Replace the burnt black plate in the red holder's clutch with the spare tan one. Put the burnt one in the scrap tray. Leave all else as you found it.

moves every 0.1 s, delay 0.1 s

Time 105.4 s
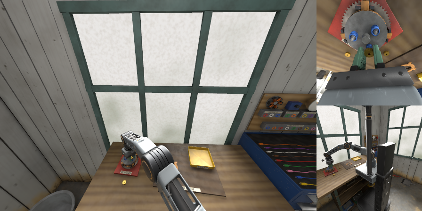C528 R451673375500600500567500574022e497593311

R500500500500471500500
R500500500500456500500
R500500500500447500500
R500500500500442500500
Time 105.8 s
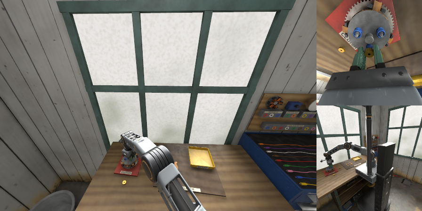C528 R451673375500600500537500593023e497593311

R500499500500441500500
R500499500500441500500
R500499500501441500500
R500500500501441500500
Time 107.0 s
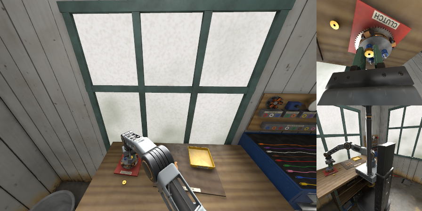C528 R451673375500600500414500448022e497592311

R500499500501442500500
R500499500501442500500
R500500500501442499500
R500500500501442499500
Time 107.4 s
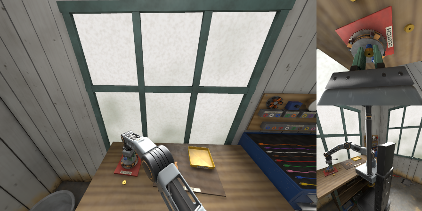C528 R451673375500600500482500402022e498592311

R500499500501442500500
R500499500501442500500
R500499500501442500500
R500499500501442500500
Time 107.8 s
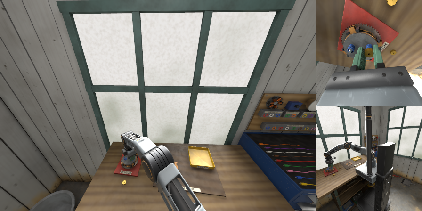C528 R451673375500600500561500421022e498592311

R500500500501442500500
R500500500501442500500
R500499500500444500500
R500500500500453500500
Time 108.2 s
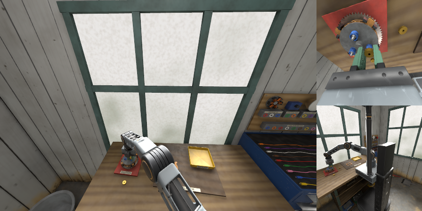C528 R451673375500600500600500502022e498592311

R500500500500465500500
R500500500500481500500
R500500500500493500500
hold
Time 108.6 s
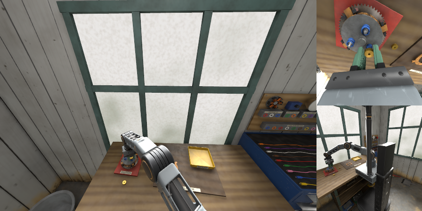C528 R451673375500600500590500543022e498592311

hold
R500500500500500500510
hold
hold
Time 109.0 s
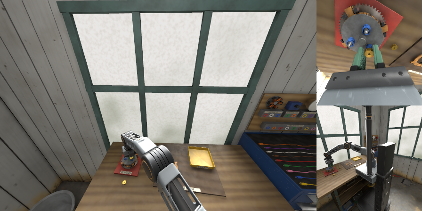C528 R451673375500600500590500544022e498592311

hold
R500500500500503500500
R501499500500514500500
R501499500500528500500
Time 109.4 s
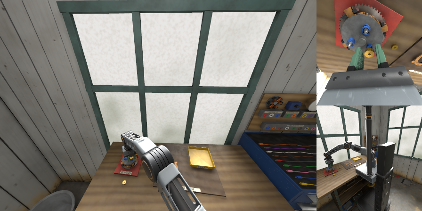C528 R451673375500600500592500540032e498592311

R500500500500542500500
R500500500500552500500
R500500500500557500500
R500500500500558500500
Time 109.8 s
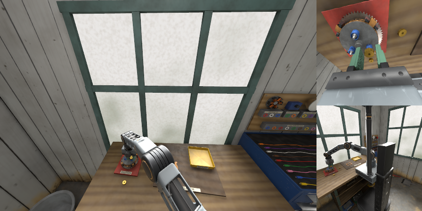C528 R451673375500600500598500478032e498592311

R500500499500558500500
R500500499500558501500
R500500500500558501500
R500500501500558500500
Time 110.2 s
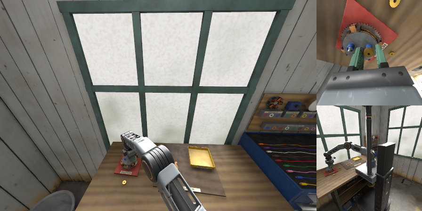C528 R451673374500600500549500413032e498592311

R500500500499558500500
R500500500500558501500
R501499500500558501500
R500499500500558500500
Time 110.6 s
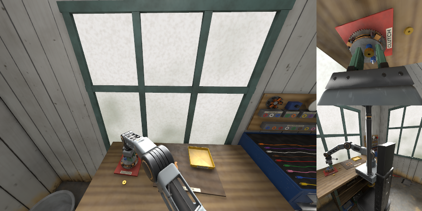C528 R451673375500600500468500405032e497592311

R500500500499558500500
R500501500500558501500
R501500500500558501500
R500499500500557500500
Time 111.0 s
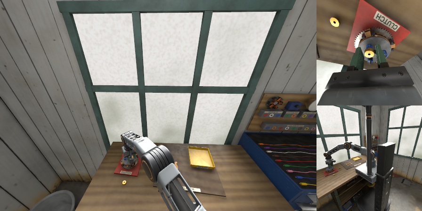C528 R451673375500600500408500460032e498592311

R500500500499557500500
R500500500500558501500
R500500500500558501500
R500500500500558500500
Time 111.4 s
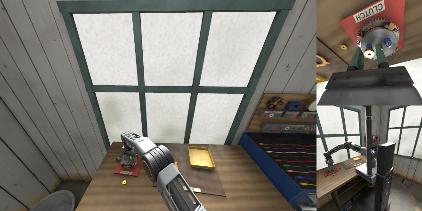C528 R451673375500600500409500541032e498592311

R500500500499558500500
R500500500500558501500
R501500500500558501500
R500500500500558500500
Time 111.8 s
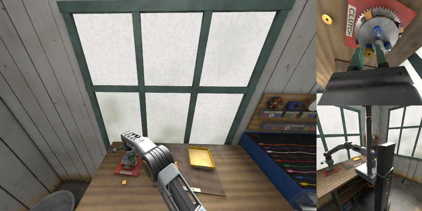C528 R451673375500600500470500595032e497592311

R500500500500558500500
R500500499500556500500
R500499499500547501500
R500499500500534501500
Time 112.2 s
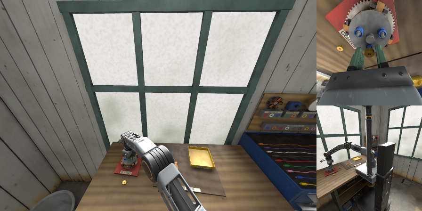C528 R451673375500600500548500588032e497592311

R500500500500519500500
hold
R500500500
hold
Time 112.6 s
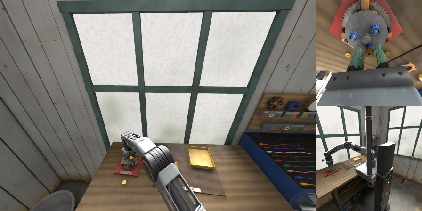C528 R451673375500600500568500574032e498592311

hold
hold
R500500500500500500468
hold
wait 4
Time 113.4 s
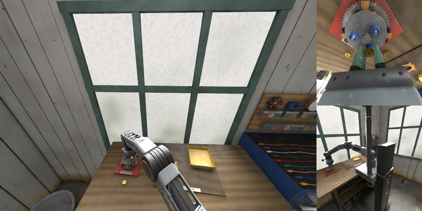C528 R451673375500600500567500574023e497592311

hold
hold
R500500500500493500500
R500500500500479500500
R500500500500464500500
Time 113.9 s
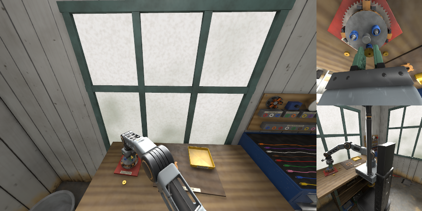C528 R451673375500600500562500579022e497592311

R500500500500452500500
R500500500500445500500
R500499500500443499500
R500499500500442499500
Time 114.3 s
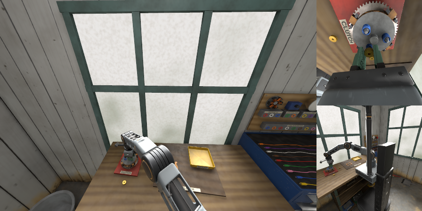C528 R451673375500600500486500599022e498592311

R500499500500442500500
R500499500500442500500
R500499499501442500500
R500499499501442500500
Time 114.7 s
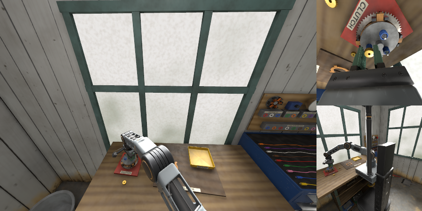C528 R451673375500600500424500565022e498592311

R500499499500442499500
R500499499500442499500
R500499499500442500500
R500499499500442499500
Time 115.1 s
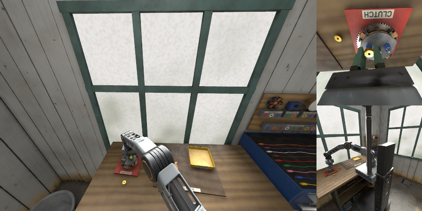C528 R451673375500600500401500487022e498592311

R500499499501442499500
R500499499501442500500
R501499499500442499500
R501498500500442499500
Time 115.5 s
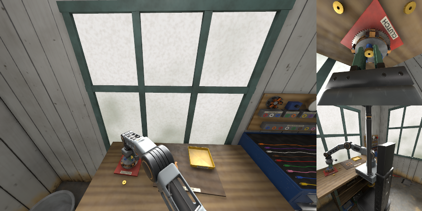C528 R451673375500600500443500418022e498592311

R501498500501442499500
R501498500501442499500
R500498499501442499500
R500498499501442500500
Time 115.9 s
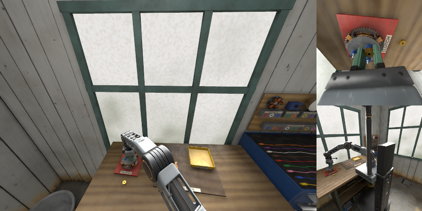C528 R451673375500600500523500403022e498592311

R500498500501442500500
R500498500501442500500
R500498500501442500500
R500498500501442500500
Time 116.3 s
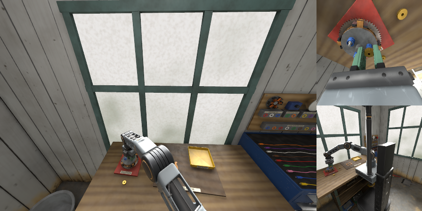C528 R451673375500600500588500452022e498592311

R500498500501442500500
R500498500501448500500
R500498500500459500500
R500498500500473500500
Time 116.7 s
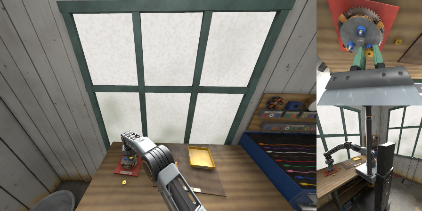C528 R451673375500600500594500533022e498592311

hold
R500498500500497500500
hold
hold
R500498500501500500510
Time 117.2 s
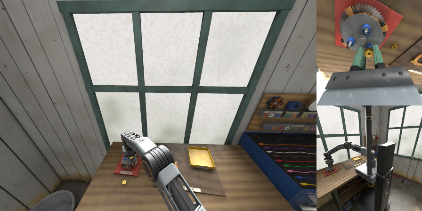C528 R451673375500600499590500543022e498592311

hold
hold
hold
hold
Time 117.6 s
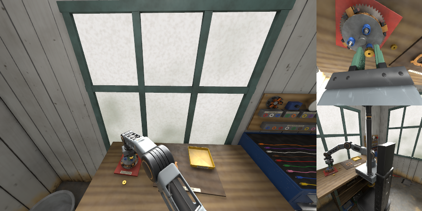C528 R451672375500600500590500543031e498592311

hold
R501501500499507500500
R501500499499521500500
R500500500500536500500
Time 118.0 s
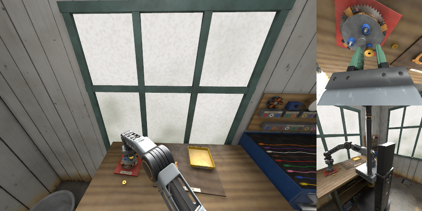C528 R451672375500600500593500537032e498592311

R500500500500548500500
R500500500500555500500
R500500500500557500500
R500500500500558501500
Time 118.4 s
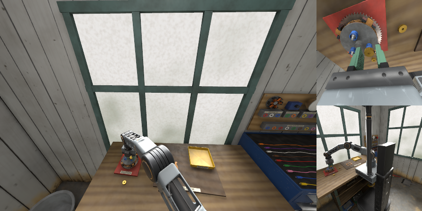C528 R451672375500600500595500468032e498592311

R500500500500558501500
R501500500500558500500
R500500500499558500500
R500501500499558501500
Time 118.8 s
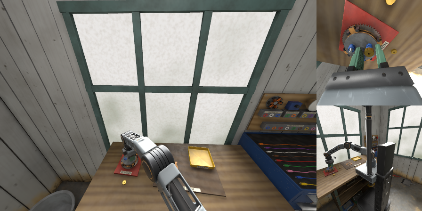C528 R451672375500600500540500408032e498592311

R500500500500558501500
R500500500500558500500
R500500500500557500500
R500500500500557500500
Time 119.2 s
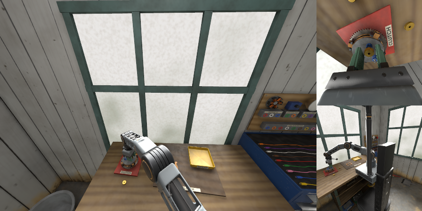C528 R451673375500600500449500414032e498592311

R500500500500558501500
R500500499500558501500
R501500500499558500500
R500500500499558500500
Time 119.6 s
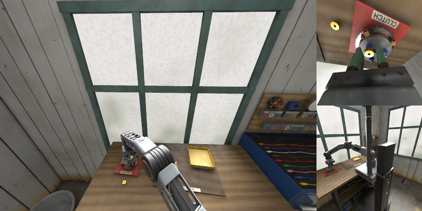C528 R451673375500600500405500470032e498592311

R500500500500558501500
R500500500500558501500
R500500500500558500500
R500500500500558500500
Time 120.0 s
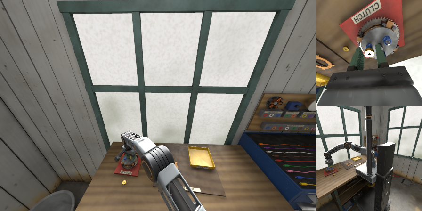C528 R451673375500600500414500551032e498592311

R500500500500557500500
R501500500500557501500
R501500500500558501500
R500500500500558501500
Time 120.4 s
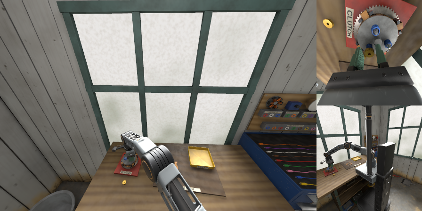C528 R451673375500600500479500598032e498592311

R500500500500558500500
R500500500500552500500
R500500500500541500500
R500500500500527501500
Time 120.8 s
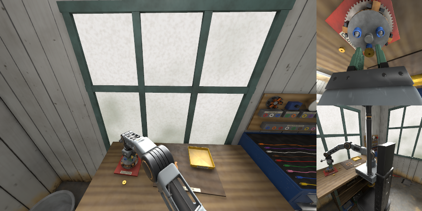C528 R451673375500600500554500584032e498592311

R500500500500512500500
R500500500500503500500
hold
hold
R500499500500500500468
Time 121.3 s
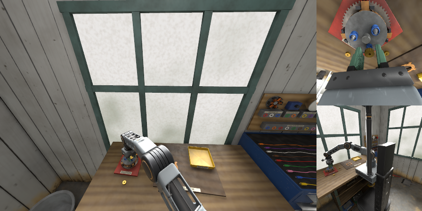C528 R451673375500600500567500574032e498592311

hold
R500500500
hold
hold
hold
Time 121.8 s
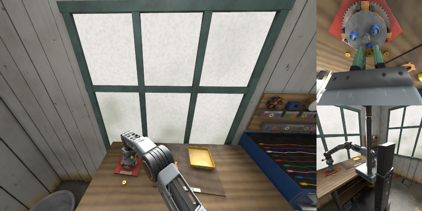C528 R451673375500600500568500574022e497592311

R500500500500493500500
R500500500500479500500
R500500500500464500500
R500500500500452500500
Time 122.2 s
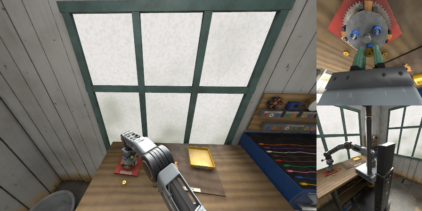C528 R451673375500600500557500582022e498592311

R500500500500445499500
R500500500500442499500
R500500500500442500500
R500500500500442500500
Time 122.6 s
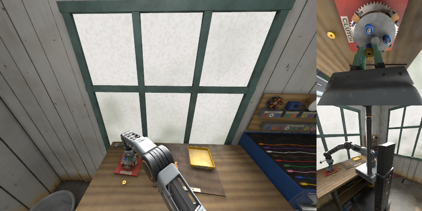C528 R451673375500600500486500599022e497592311

R500500500500442499500
R500500500501442500500
R500499500501442500500
R500499499500442499500
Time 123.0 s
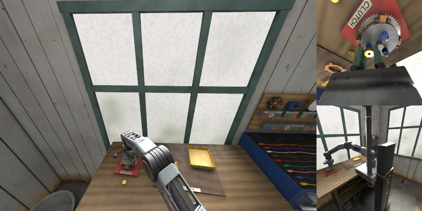C528 R451673375500600500417500556022e498592311

R500499499500442499500
R500499499500442500500
R500499500501442499500
R500499500501442499500
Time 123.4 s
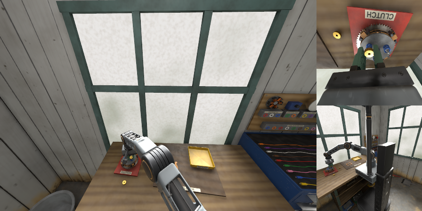C528 R451673375500600500403500476022e498592311

R500499500500442499500
R500499500500442499500
R500499500501442500500
R500499500501442500500
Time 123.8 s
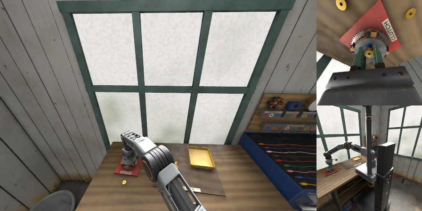C528 R451673375500600500452500412022e498592311

R500499500501442499500
R500499500501442499500
R500498500501442500500
R500498500501442500500
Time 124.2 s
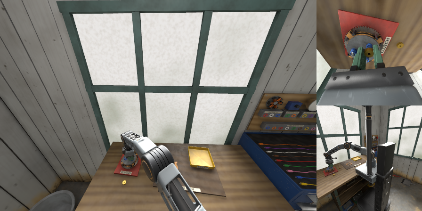C528 R451672375500600500533500406022e498592311

R500498500501442500500
R500498500501442500500
R500498500500442500500
R500498500500442500500
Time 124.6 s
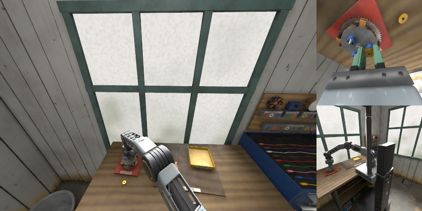C528 R451672375500600500592500461022e498592311

R500498500501448500500
R500498500501458500500
R500498500500473500500
R500498500500488500500
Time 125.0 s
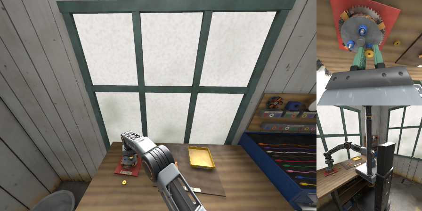C528 R451672375500600500592500538022e498592311

hold
hold
R500498500500500500510
hold
hold
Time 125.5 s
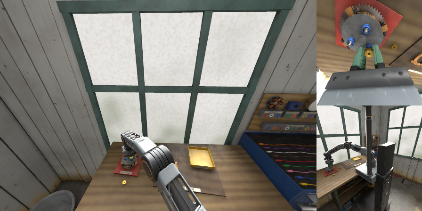C528 R451672375500600500590500543022e498592311

hold
R501501499500503500500
R501501499500515500500
R500500500500530500500
